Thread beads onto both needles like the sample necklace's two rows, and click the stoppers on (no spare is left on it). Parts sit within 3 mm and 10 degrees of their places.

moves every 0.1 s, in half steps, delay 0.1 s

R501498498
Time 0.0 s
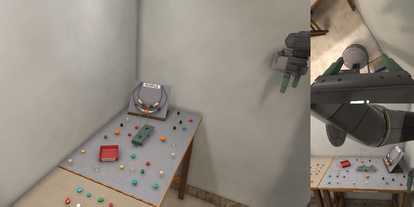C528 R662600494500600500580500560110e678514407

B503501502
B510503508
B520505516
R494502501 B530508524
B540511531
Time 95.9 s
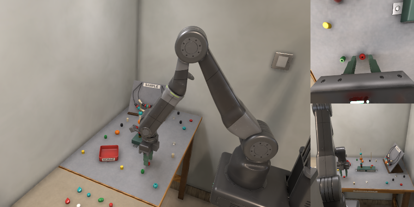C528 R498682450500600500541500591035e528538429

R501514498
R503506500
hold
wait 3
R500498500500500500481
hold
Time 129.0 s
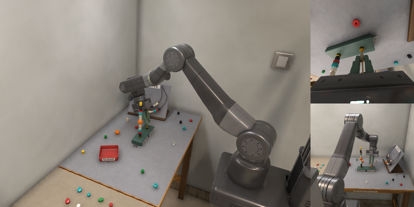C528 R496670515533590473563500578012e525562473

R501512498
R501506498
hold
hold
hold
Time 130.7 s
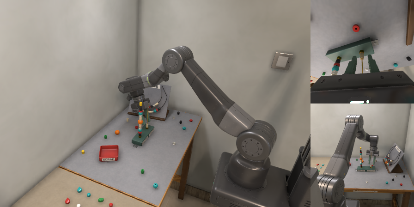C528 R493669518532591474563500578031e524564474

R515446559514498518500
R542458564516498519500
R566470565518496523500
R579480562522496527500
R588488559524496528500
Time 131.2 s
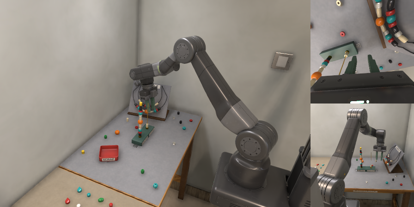C528 R502658534515598488561501580031e535553476

R589494558523496530500
R589502555523496530500
R589512552521496528500
R584526548521496526500
R576540545518496523500
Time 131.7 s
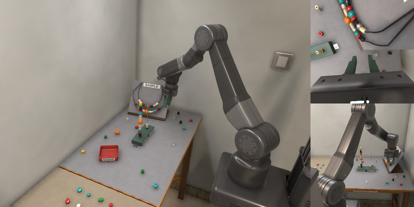C528 R526659550488599507557501582031e555541478

R557556533516498519500
R539566522511498516500
R518558509506500509500
R508542503505500504500
R501520498
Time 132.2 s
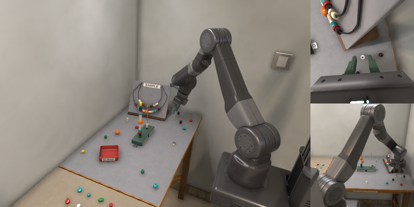C528 R537674557474595516556501583031e563546488

R500504497
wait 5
R500498497
hold
hold
hold
R501512498
R500526500
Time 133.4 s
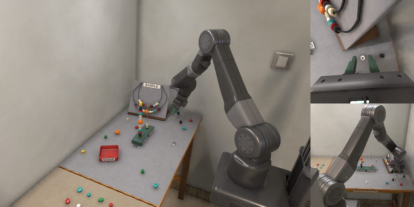C528 R537676557474595517556500583031e562547489

R500532500
R500526500
R500520497
R500512497
R501504498
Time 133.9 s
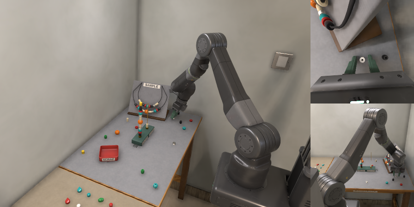C528 R536683557474595517556500583031e560552493

hold
hold
hold
R500498497500500500481
hold
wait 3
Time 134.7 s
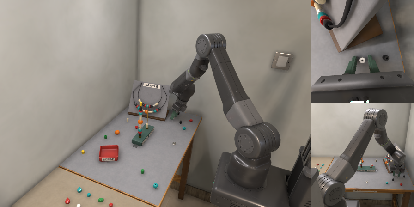C528 R536684557474595517556500583028e560552493

hold
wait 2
R496478492
R488456483
R473432467
R458424453
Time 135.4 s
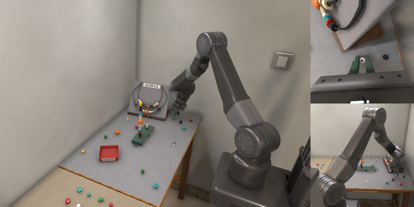C528 R535680556474595517556500583016e560549490

R448418443500496500500
R445420441499492502500
R442420441499490502500
R442422441500486500500
R442422441500484500500
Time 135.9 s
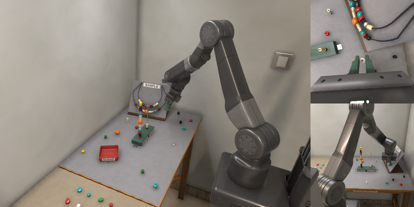C528 R522659542473595516552500585016e559535473

R440424440500486500500
R439426439500488500500
R436430439500490500500
R439438441
R442452444499498502500
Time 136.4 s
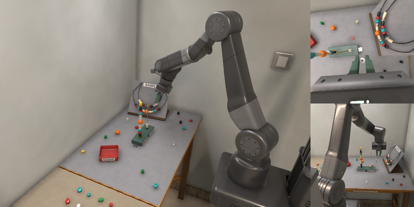C528 R505640526472595513541499591016e559526456

R452472454
R465490466
R483498482
hold
hold
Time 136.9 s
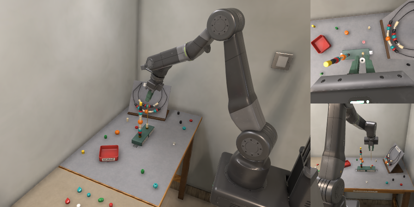C528 R494633516472595513541500591016e558524449

hold
R501498498
R501500498
R500504497
R500508497
R501512498
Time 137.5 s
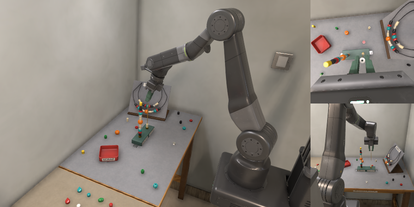C528 R494634516471595512541500591016e558524449

R501514498
R501518498
R501528498
R501546498
R502558497
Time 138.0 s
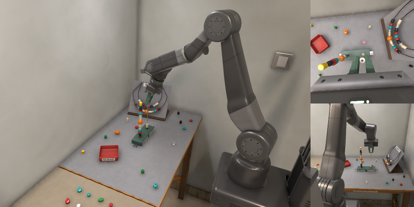C528 R494639516471595512541500591016e556526451

R501562498
R501556498
R501546498
R502532497
R501520498
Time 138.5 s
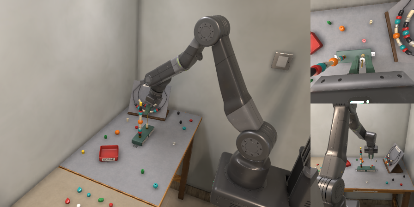C528 R494654516471595512541500591016e549531456

R501512498
R501506498
R501502498
hold
hold
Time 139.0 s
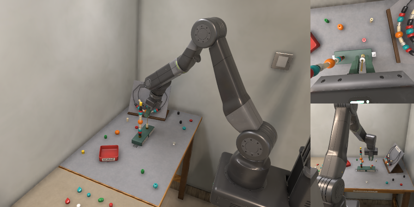C528 R494658516471595512541500591016e547533458

hold
R501498498500500500514
hold
hold
hold
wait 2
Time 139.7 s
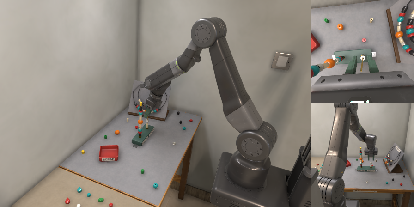C528 R494658516471595512541500591030e547533458

hold
hold
hold
R524496498
R550494500
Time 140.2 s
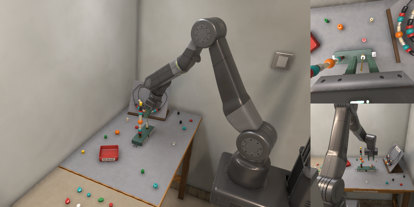C528 R494658516471595512541500591030e547533458

R573498520
R585504544500500497500
R588512566498500496500
R582514577498500493500
R577518583496500492500
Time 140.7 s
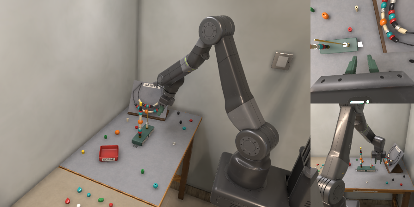C528 R514659527473596511541501591030e555532464

R573520585497500490500
R569524587497500490500
R567524588497500490500
R565526589496500492500
R562530587498500493500
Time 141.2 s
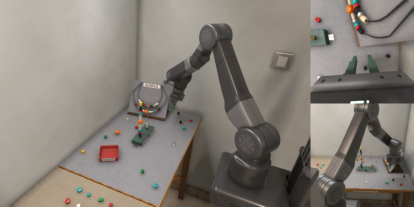C528 R533665550481598508540501592030e560540481

R554530578
R543530565
R532526547501502498500
R520522530
R512516517
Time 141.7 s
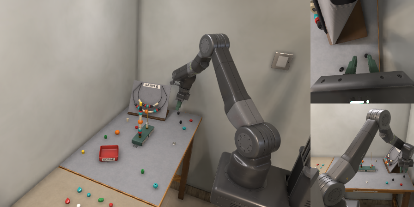C528 R544673568484598507541500591030e564553495

R508512509
hold
R501500498
hold
hold
R501512498
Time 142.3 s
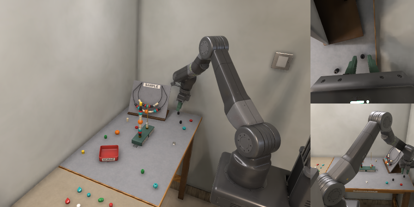C528 R545676571484598507541500591030e565556498

R500526500
R500534500
R500528497
R501520496
R501512498
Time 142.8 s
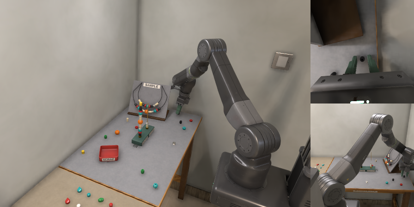C528 R545682571484598507541500591030e564559500

hold
R501500498
hold
hold
R501498498500500500481
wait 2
R500498497
hold
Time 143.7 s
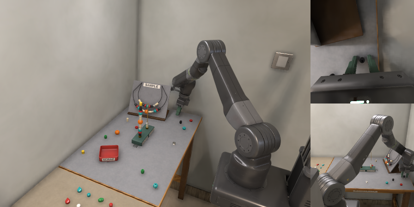C528 R545684571484598507541500591030e564561501

hold
hold
hold
R496478489
R490456477
R477438455
